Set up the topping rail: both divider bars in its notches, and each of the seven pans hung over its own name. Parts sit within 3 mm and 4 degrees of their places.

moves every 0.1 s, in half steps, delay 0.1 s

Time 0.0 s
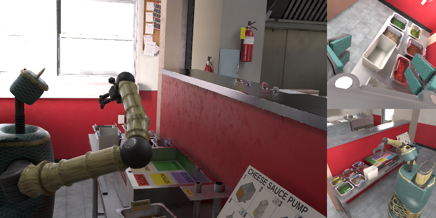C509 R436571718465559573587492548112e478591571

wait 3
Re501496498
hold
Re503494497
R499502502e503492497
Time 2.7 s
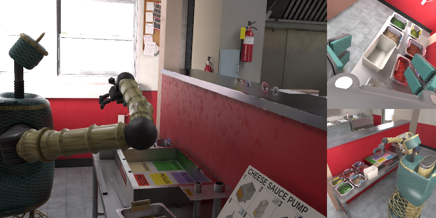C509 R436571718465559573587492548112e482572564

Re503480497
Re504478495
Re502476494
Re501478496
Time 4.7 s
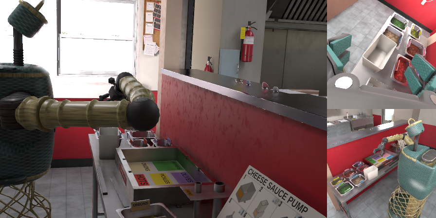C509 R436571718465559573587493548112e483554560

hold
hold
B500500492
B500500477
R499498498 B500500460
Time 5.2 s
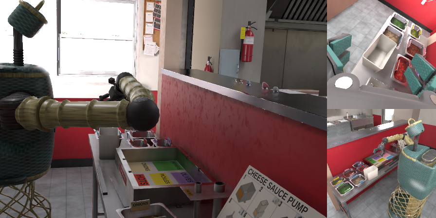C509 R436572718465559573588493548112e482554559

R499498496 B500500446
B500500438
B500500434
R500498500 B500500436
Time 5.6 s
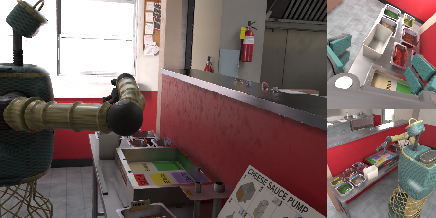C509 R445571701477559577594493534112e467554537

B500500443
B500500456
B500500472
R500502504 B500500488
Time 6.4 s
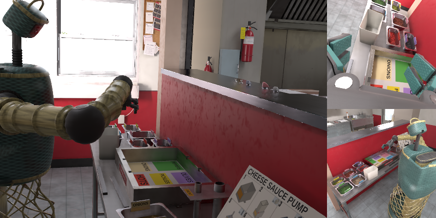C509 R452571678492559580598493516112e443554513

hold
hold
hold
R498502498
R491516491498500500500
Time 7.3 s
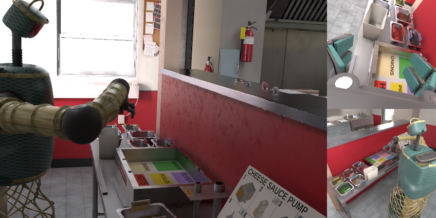C509 R449578674492563577598493517099e441554511

R461588455468496498465
R463588457468494498500e502492506
R465590458468494496500e507492512
R469594464468496496500e516492521
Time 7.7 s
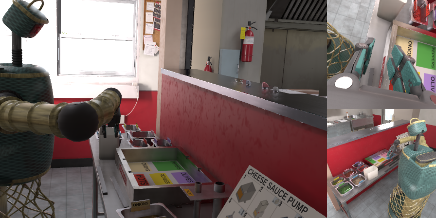C509 R440598664490579561598495521039e439551509

R472596468468496498500e522496527
R478594475472496498500e526506528
R485592483478498498500e526520526
R493580490
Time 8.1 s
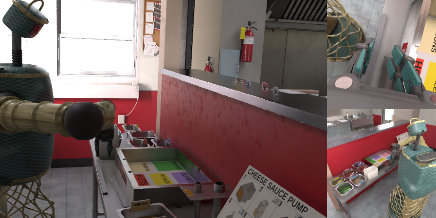C509 R434618657491590542597498525039e443552514

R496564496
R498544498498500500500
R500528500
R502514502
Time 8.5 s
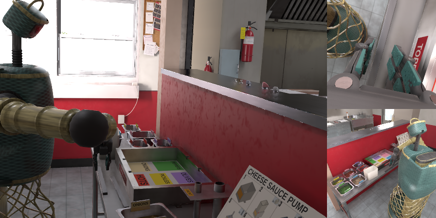C509 R433633656491592537597499525039e446558516

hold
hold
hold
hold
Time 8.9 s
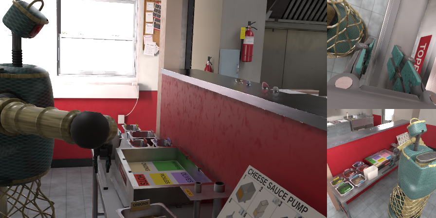C509 R433635656491593537597499525039e446559517

R497500516
R494500534
R495504546500498500500e533508546
R495510546e531518546
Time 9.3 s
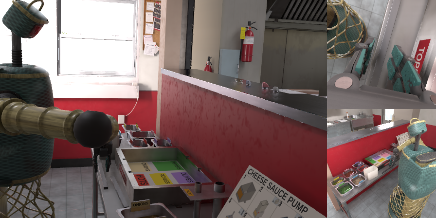C509 R433635659491593537597499525039e449559521

R494520532
R495530516
R500530506
R500532502
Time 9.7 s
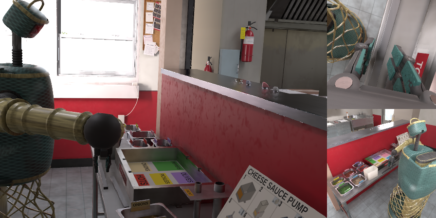C509 R432639666491593537597500526039e454562528

R500526500
R498516500
R498506500
R500502500
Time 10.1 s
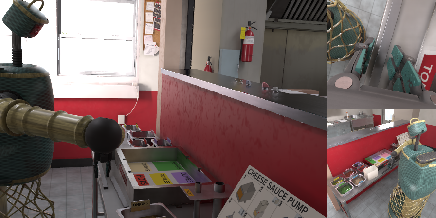C509 R432644667491592537597500526039e454566529

hold
R500500500500500500462
hold
hold
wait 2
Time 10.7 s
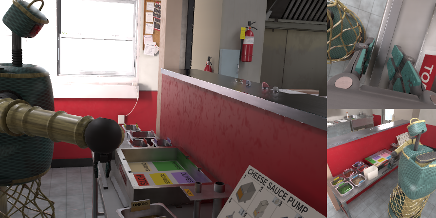C509 R432644667491592537597499526036e454566529

hold
hold
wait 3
R500484502
R502464502
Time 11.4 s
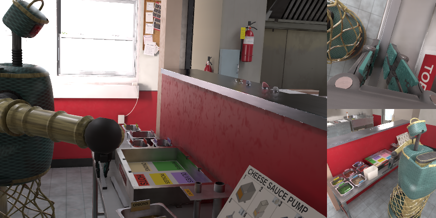C509 R432644667491592537597500526020e454566529

R510436503e496462496
R519416507e496450494
R531416510500504502500e496450500
R539428513500512502500e498458500
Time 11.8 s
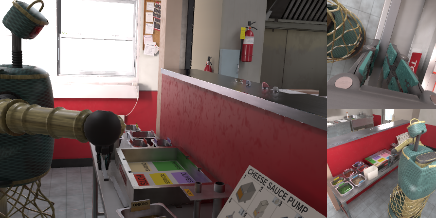C509 R434632667491593537597499526019e454558528

R541452513502524502500e496472500
R545462513502534502500e498478500
R541476513502536504500e500490502
R543480513502536504500e500486504
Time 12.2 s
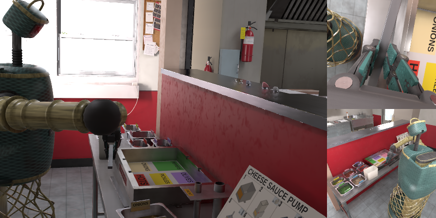C509 R443620670495592539600501510019e453551529

R547488513502538504500
R547490513504538504500
R547494513504538504500
R547496513502538504500
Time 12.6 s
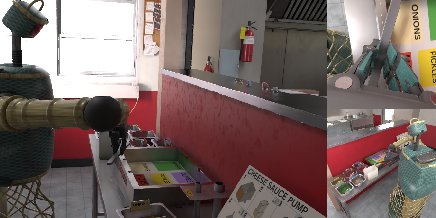C509 R453617673503591541598505481019e454549530

R547498515502538502500e509498517
R547498515502536502500e509500517
R547500513502536504500e509500519
R549500513502538504500e512502521
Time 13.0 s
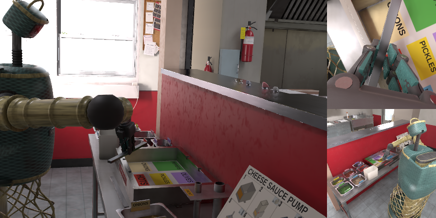C509 R463617676512591540589508455019e455548534

R547498513502538504500
R545498513502538504500
R547500513502538502500
R547500513502536502500
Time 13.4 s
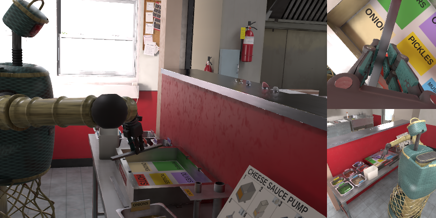C509 R474617678520591537572512432019e458548538

R547500513502536504500
R547500513502538504500
R547500513502538504500e512502531
R547502513502536502500e512506531
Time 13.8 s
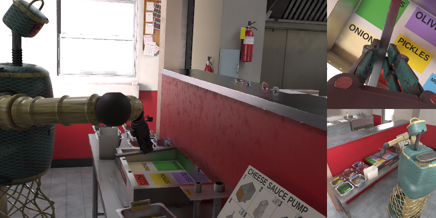C509 R484618681527591531549515414019e461547544

R549504515502532502500e512506531
R549504515502526502500e512506531
R539508511500516500500e510508523
R527510508
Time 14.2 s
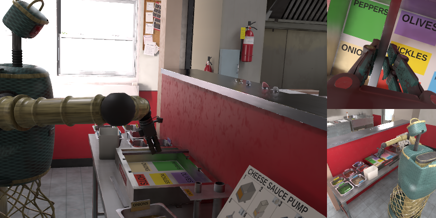C509 R495619684531591526527517405019e463549551

R512506503
hold
hold
hold
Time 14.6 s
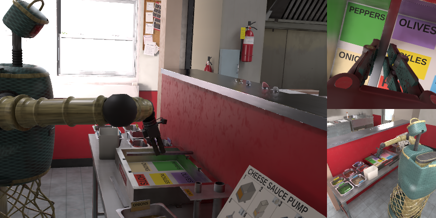C509 R499620685532591525525517405019e464550553

R490498497
R479498493502500500500
R475498494
R480500495
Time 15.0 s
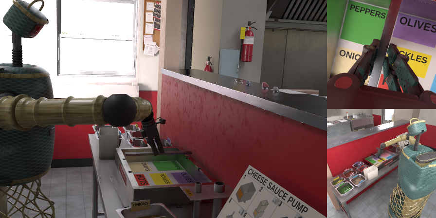C509 R496620684533591525525517405019e464550552

R488508499
R496516500
R498516500
R500512500
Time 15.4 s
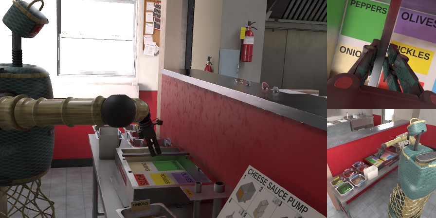C509 R494622684533591525525518405019e464550551

R502506500
R504502502
R504500502
R504500502
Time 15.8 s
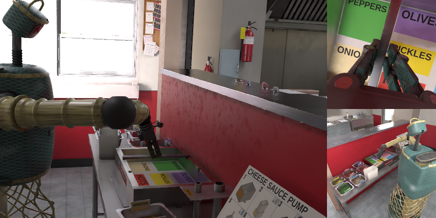C509 R494624684532591525525518405019e464552551

R502500500
R498502498502500498500
R498502496
R498502494498500498500
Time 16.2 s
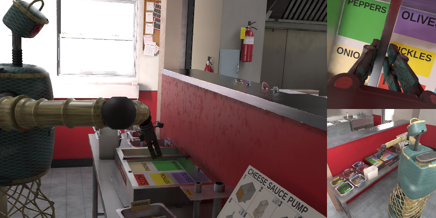C509 R495625684533591526525518405019e464552551

R498504498490500497500
R496508504482500495500
R498510506477500494500
R498508506479500493500
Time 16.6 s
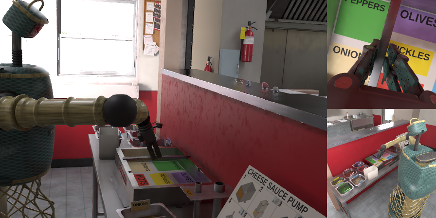C509 R494626684535592520525511404019e465550555

R498502504486500495500
R498502504494500498519
hold
hold
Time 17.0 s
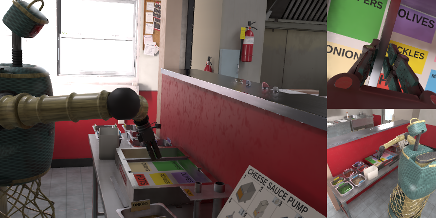C509 R494627685538592510525500403026e466546562

R498500500
hold
hold
hold
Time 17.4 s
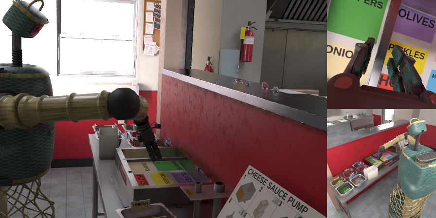C509 R494627685538592510525500403039e466546562

R498480496
R493460488500498500500e493484480
R482454475500488500500
R471462462500478498500
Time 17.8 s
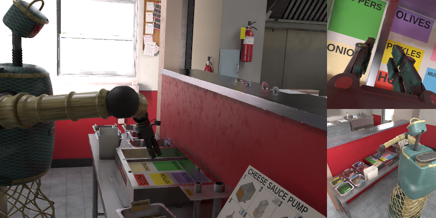C509 R493622683538592511527500404039e466544560

R469474456500472498500
R469486456498468498500
R469496456498464498500
R469500456498464498490
